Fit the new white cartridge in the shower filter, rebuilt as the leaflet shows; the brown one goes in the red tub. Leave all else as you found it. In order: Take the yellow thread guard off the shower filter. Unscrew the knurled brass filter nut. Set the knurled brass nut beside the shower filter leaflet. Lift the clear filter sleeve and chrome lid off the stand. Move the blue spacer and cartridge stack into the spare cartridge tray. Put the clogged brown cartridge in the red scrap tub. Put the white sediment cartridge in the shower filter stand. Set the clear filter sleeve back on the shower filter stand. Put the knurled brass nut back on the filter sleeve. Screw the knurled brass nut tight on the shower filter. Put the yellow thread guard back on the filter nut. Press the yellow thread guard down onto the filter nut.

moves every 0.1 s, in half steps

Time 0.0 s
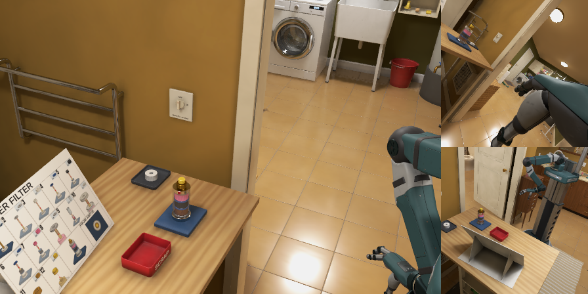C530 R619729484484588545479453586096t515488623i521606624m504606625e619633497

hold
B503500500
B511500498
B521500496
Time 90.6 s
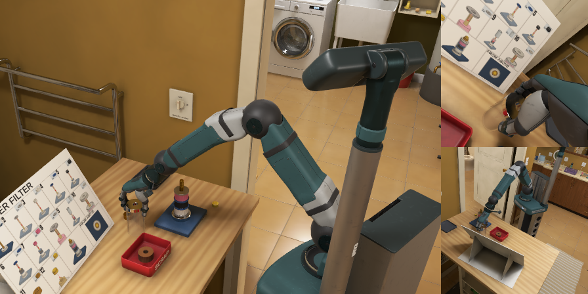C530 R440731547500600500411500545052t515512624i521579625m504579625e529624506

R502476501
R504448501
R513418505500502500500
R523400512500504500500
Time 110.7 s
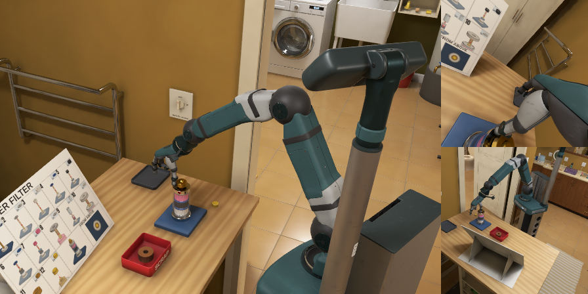C530 R462713570500600500422500563048t518506626i515596625m506543574e546615508

R494500515500502500500t492499499
R498500516t492496499
R501500518500502500500t494495499
R504500517500502500500t499493499
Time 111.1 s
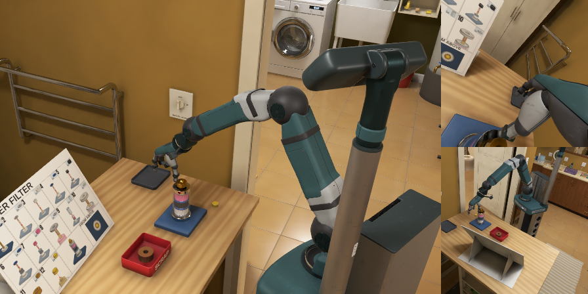C530 R462713574501600500423501564051t511504625i515596625m506543574e545616509

R509500514500502500500t501493499
R512500513500502500500t502493499
R514500512500504500500t501492499
R516500509t500492499
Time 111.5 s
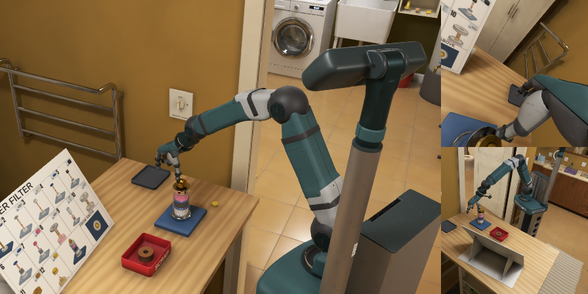C530 R464713577500600500425501566053t515502625i515596625m506543574e545616510

R519500506500502500500t499491499
R522500500500502500500t499490499
R521500496500502500500t500489498
R518500492
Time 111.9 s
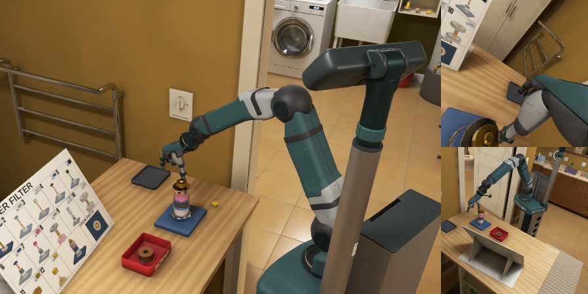C530 R468713577500600500426500567056t512499625i515596625m506543574e547615510

R516500491t503491498
R515500489t504492499
R514500486t505493499
R510500485t506496500
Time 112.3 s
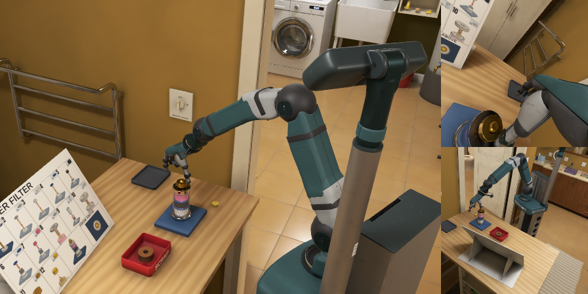C530 R471713575500600500426500567063t512492623i515596625m506543574e549614508

R505500483500500500500t507498500
R502500484500498500500t507501500
R499500482500498500500t507502501
R494500483500498500500t506504501
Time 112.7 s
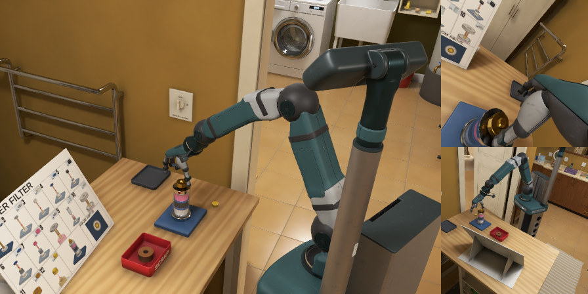C530 R471713571500600500424500566065t515490623i515596625m506543574e550613506

R491498484500498500500t506505501
R490500487500498500500t505507501
R487500490500498500500t504508501
R481500493500498500500t503508501
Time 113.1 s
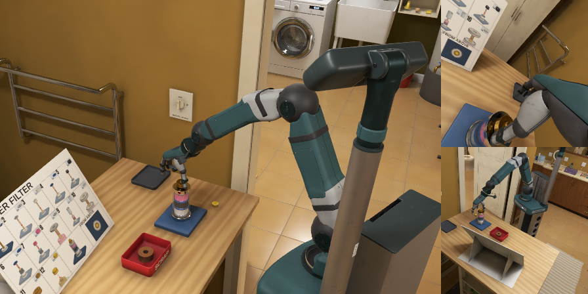C530 R469713568500600500423500564062t519493624i515596625m506543574e550612505

R481500494500498500500t501508501
R481500499500498500500t499508501
R481500503500498500500t497507501
R481498505t496507501
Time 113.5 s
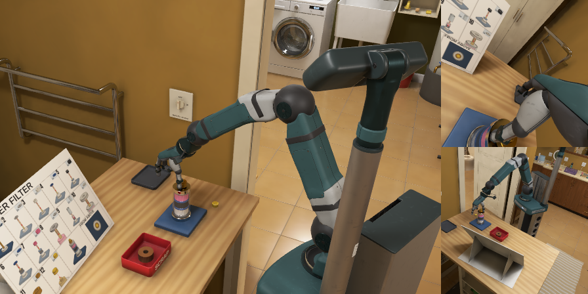C530 R465713568501600500422501563059t521496624i515596625m506543574e548613506

R482500508t494508501
R485500511t493507501
R488500513t492506501
R492500514t491504501
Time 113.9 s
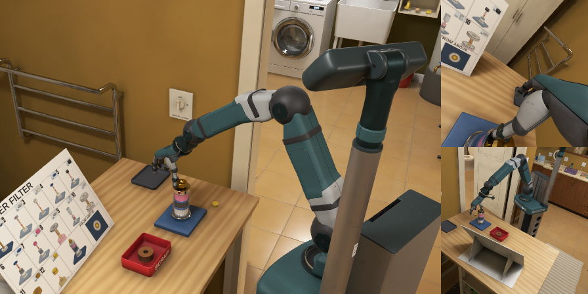C530 R462713570500600500422501563054t521501625i515596625m506543574e546615508

R493500517t490503500
R497500518500502500500t489501500
R501502518t489498499
R505500515502502501500t493496499
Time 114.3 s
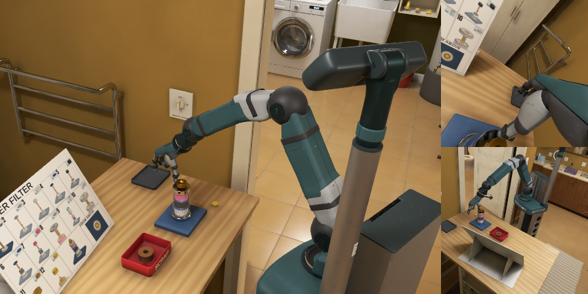C530 R462713574501600500423501564052t511503625i515596625m506543574e545616510

R506500511t497495499
R506500507t499494499
Rt501494499
Rt502494499
Rt503493499
R502500501t504493499
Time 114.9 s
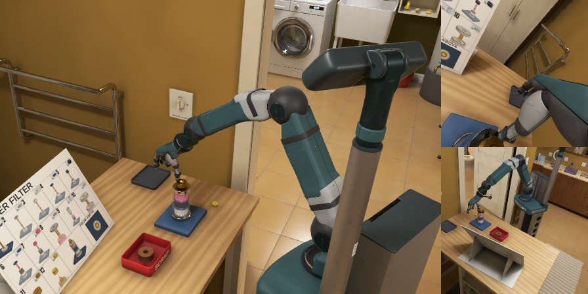C530 R463713576500600500424500564054t510501625i515596625m506543574e545616510

R507500503498502499500t505492499
R512500507498504499500t506492499
R517500507500504500500t506491498
R522500504500504500500t504490498
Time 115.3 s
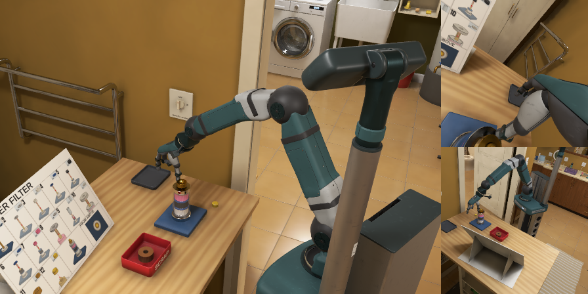C530 R464713577500600500425500566053t516501625i515596625m506543574e546616510

R523500501t502489498
R520502497500502500500t500486498
R520500493t501485497
R520500488
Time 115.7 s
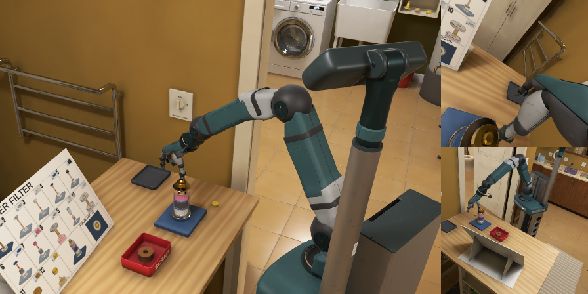C530 R468713577500600500426500567056t513499625i515596625m506543574e548615510

R517500485t504487497
R512500486t506490498
R510500485t507495499
R506498485t507499500
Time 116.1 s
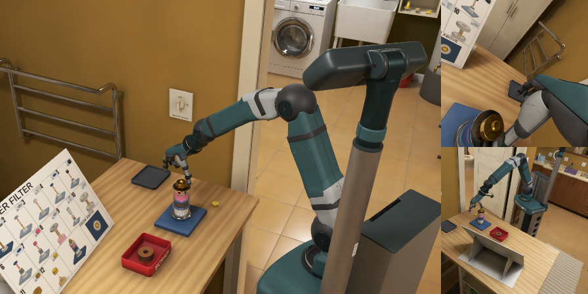C530 R470714574500600500426500567068t514487622i515596625m506543574e549613508

R501500486498498499500t505503501
R500500485t504505502
R495500485500498500500t502507502
R493498484500496500500t501508502
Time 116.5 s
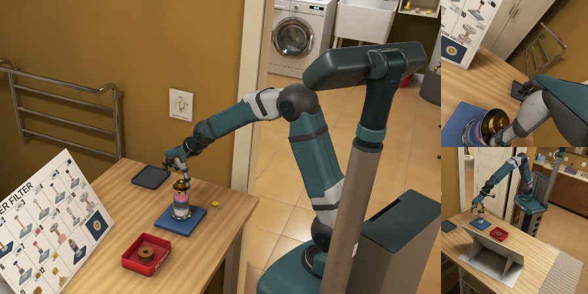C530 R470714571500600500424500566065t518489623i515596625m506543574e550613506

R488500487500496500500t500509501
R485500490t500509501
R483500493500498500500t500509501
R482500497500496500500t499508501
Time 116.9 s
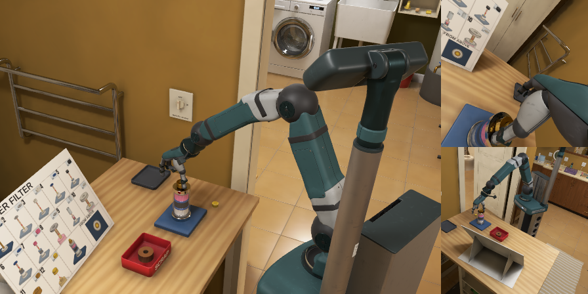C530 R468714568501600500423501564061t518494624i515596625m506543574e549613506

R480500501t498508501
R480500503t497509501
R480500507t496509501
R481500510t495509501
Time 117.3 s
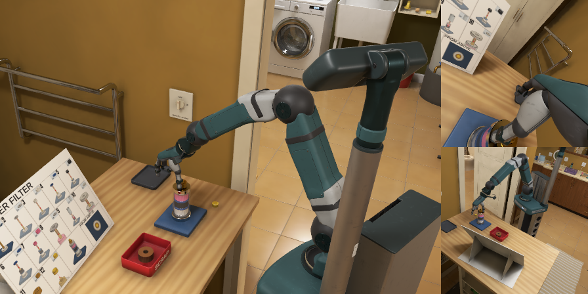C530 R465714568501600499422501563059t520496624i515596625m506543574e547614506

R484500513t493509501
R488500514t492507501
R492500514t491505500
R496502516502500501500t489503500
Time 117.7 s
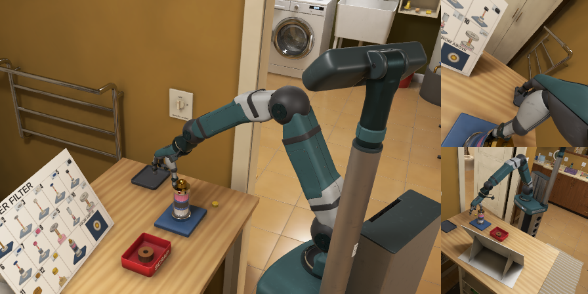C530 R462713571500600500422501563052t520503625i515596625m506543574e545615508

R498502516t489500500
R501502518500502500500t490497499
R505500515t495495499
R507500514500502500500t498494499
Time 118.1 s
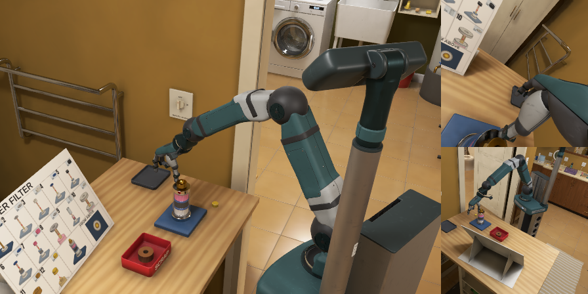C530 R462714574500600500424500564051t509503625i515596625m506543574e545616510

R510500513500502500500t502494499
R514500512500504500500t503494500
R518500509t504493499
R519500506500502500500t502492499
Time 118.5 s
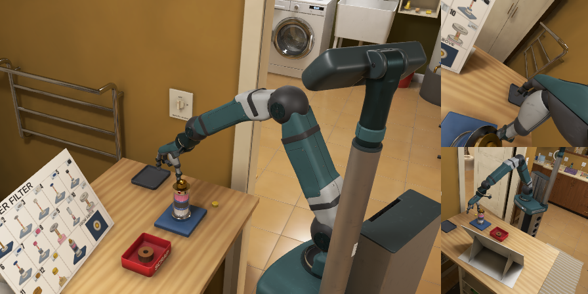C530 R465714577500600500425500566053t513502625i515596625m506543574e546616510

R519500501500502500500t502491499
R520500499500502500500
R519500495t503490498
R517500490
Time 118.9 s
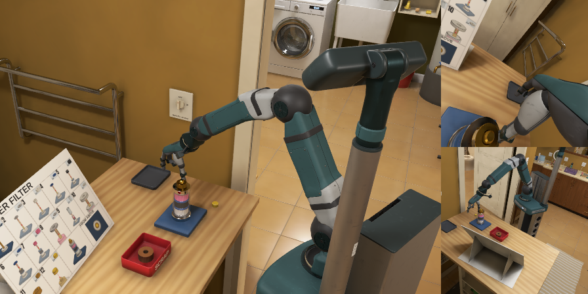C530 R468714577500600500426500567056t512499625i515596625m506543574e548615510

R516500487t504491498
R512500486t506492499
R510500485
R506500485t508497500
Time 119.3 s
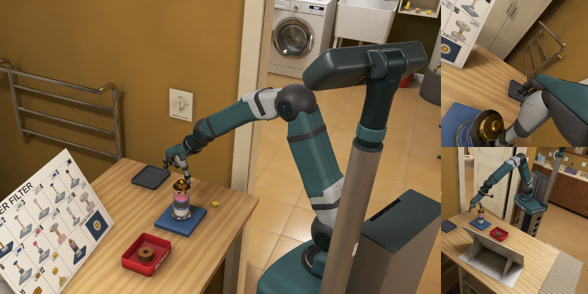C530 R471714574500600500426500567063t512492623i515596625m506543574e549613508

R502500484500498500500t508500500
R499500482t508502500
R496498483500498500500t507504501
R493498486500498500500t506505501
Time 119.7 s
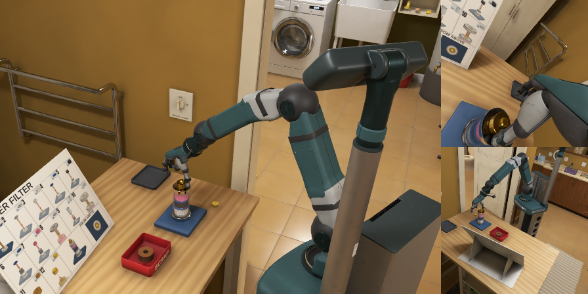C530 R471714570500600500424500565064t517491623i515596625m506543574e550613506

Rt504506501
R496500499t501507501
Rt499507501
Rt499507501
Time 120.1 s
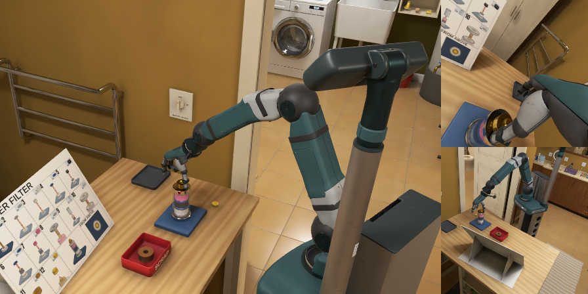C530 R470714569500600500424500565061t519493624i515596625m506543574e550612506

R497500503500500500500t498508501
R492500499t498508501
R487498495500498500500t497509501
R481498494500496500500t498510502
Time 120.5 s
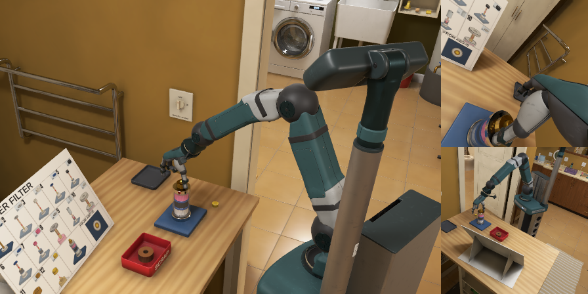C530 R469714568501600500423501564061t516494624i515596625m506543574e550613506

R478500496t499510502
R478500500t499511502
R479498504502498501500t498513502
R480500507502498501500t497513502
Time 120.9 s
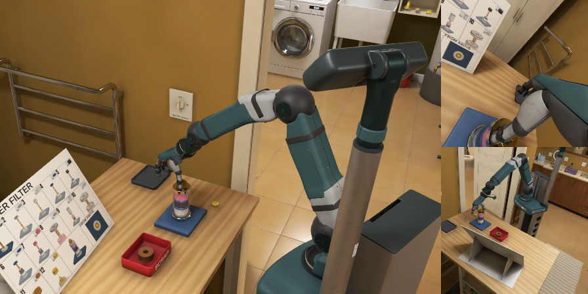C530 R465714568500600500422500563060t520495624i515596625m506543574e548613506

R481500510t495513501
R484500513t493511501
R486500514t491508500
R490500513t490503500
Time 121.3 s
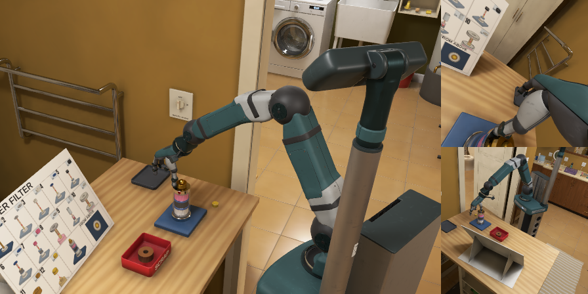C530 R462714570500600500422500563049t519506626i515596625m506543574e546615508

R494500515500500500500t490501499
R498500516500502500500t492497499
R502500516t496495499
R505502515500502500500t502493500
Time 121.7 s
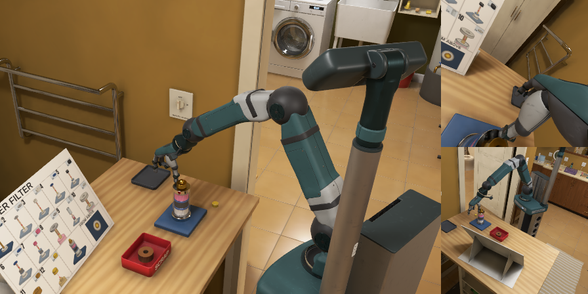C530 R462714574501600500423501564050t510505625i515596625m506543574e545616510

R507500514500504500500t505493500
R512500513t506493500
R516500513502504501500t504493499
R527500519500506500500t501492499
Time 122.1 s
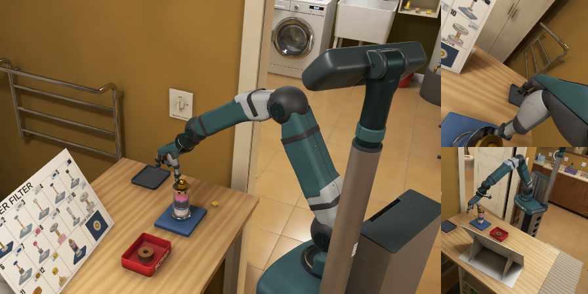C530 R464714577500600500425500566053t518502625i515596625m506543574e545616510

R539500522500508500500t499491498
R552500506500506500500t497490498
R555498481500504500500t498497499
R543498457500498500500t498502500
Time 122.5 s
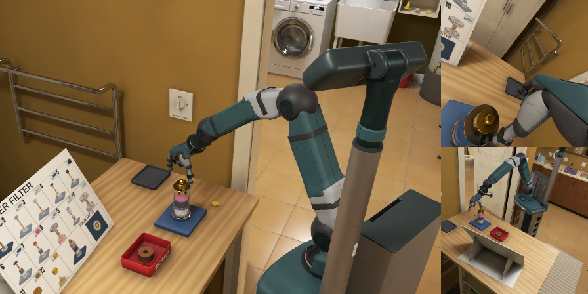C530 R475714576500600500428500569061t516494624i515596625m506543574e550613509

R526500441500494500500t499504501
R509500441500492500500
R499500450498492499500
R495500470
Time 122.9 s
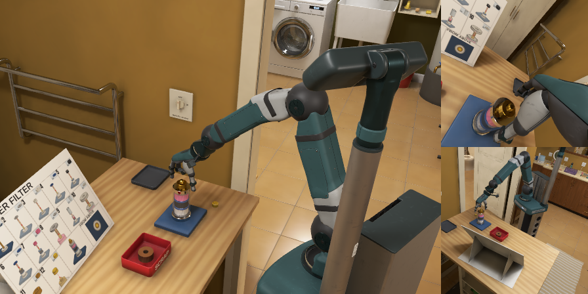C530 R476714565500600500424500565058t515497625i515596625m506543574e555610502

hold
R499500497
hold
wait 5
Rt500510500i500488500
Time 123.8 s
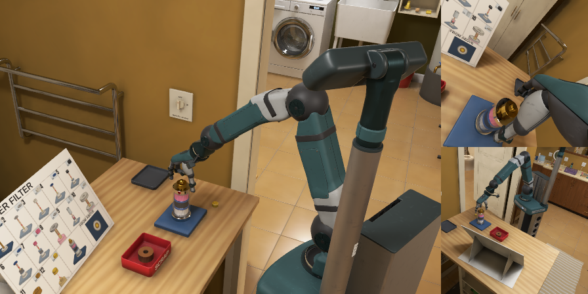C530 R476714564500600500424500565058t515497625i515596625m506543574e555610502

hold
Rt500510500i500489500
Rt500509500i500489500
Rt500509500i500490500
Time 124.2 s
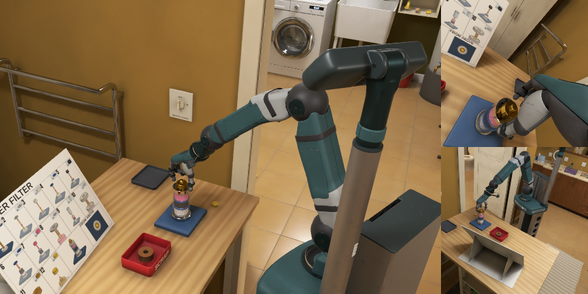C530 R476714564500600500424500565040t515508625i515582626m506543574e555610502

Rt500509500i500495500
Rt500508500i500496500
Rt500500499i500495499m500500499
Rt500501500i500498500m500501500
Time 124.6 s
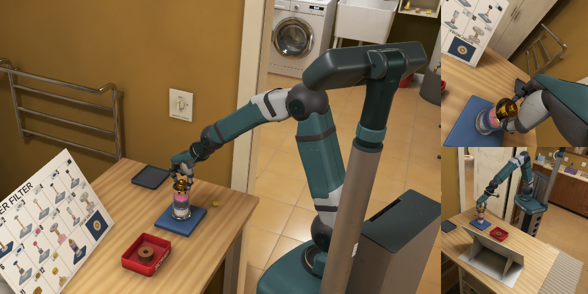C530 R476714564500600500424500565026t515518625i515575625m506543574e555610502

Rt500502499i500496499m500500499
Rt500509499i500493499m500500498
Rt500502500i500498500m500500501
Ri500503500m500500501
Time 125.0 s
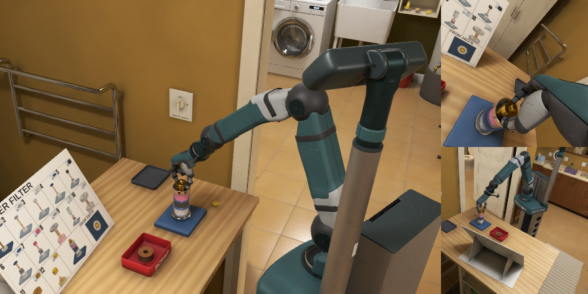C530 R476714564500600500424500565020t515522624i515570625m506543573e555610502

Ri500505501
hold
Rt500505500i500496500
Rt500506500
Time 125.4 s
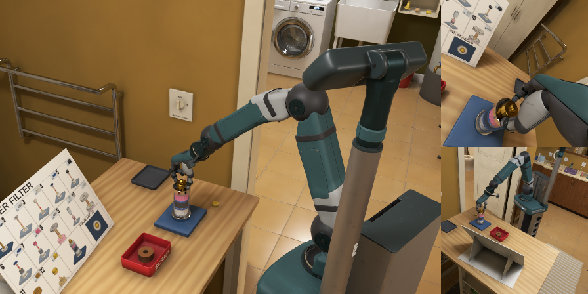C530 R476714564500600500424500565024t515520625i515574626m506544574e555610502

Rt500506500i500494500
Rt500505500i500496500
Rt500502500i500499500
Rt500507498i500494498m500500499
Rt501512497i501489497m500500497
Rt501513496i501488497
Rt501514497i502488497m500500497
Rm500500497
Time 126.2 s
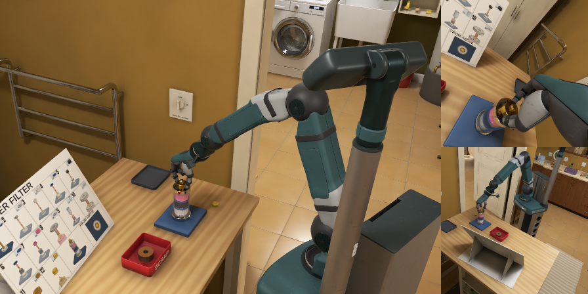C530 R476714564500600500424500565016t515525624i515569625m506544571e555610502

Rt501513497m500500497
Rm500500497
hold
Rm500500497
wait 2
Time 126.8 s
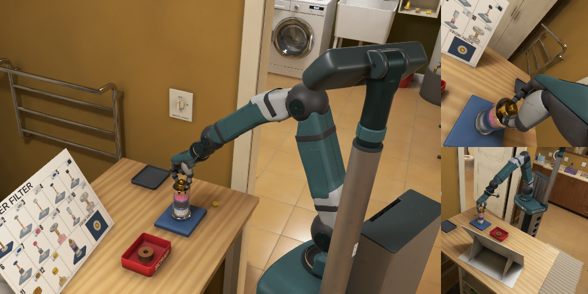C530 R476714564500600500424500565016t515525624i516569625m506544566e555610502

Rm500500497
hold
hold
Rt502513497m500501499
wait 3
Rt501507498i501493498m500500501
Rt500496500i500504500m500499502
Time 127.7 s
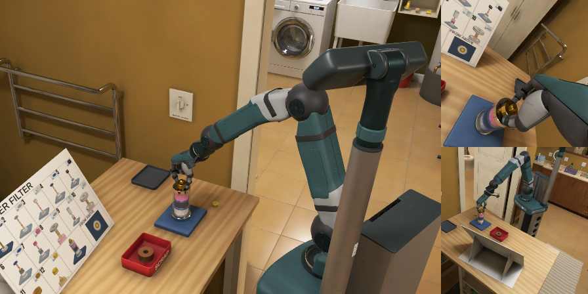C530 R476714564500600500424500565017t515525624i516569625m506545563e555610502

Rt498495500i502505500m500499503
Rt492498500i508503500m500500503
Rt485503500i514497500m500500503
Rt482508500i516492500
